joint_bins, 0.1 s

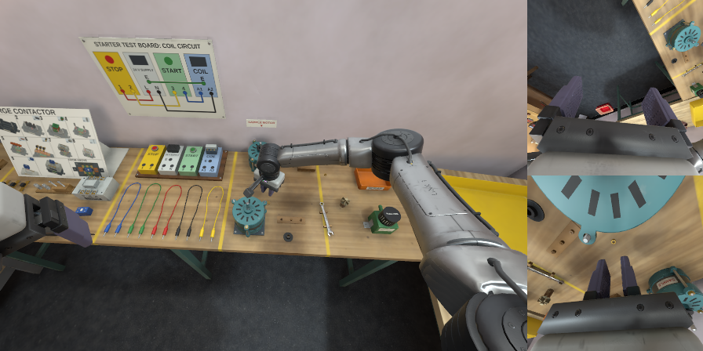R joints 70 49 -94 89 77 -71 -69, 538 -308 103, 0 0 -100, 93 37 0, 20. L joints 111 38 -85 110 111 -101 74, 448 143 493, 0 0 -100, 0 -100 0, 94. Torso joints 424. Base. Camera 218 -44 763, 47 -35 -81, -60 -80 0

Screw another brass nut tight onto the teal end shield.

123 125 127 119 128 134 111 54 128 128 128 128 128 128 128 255 128 128 128 128
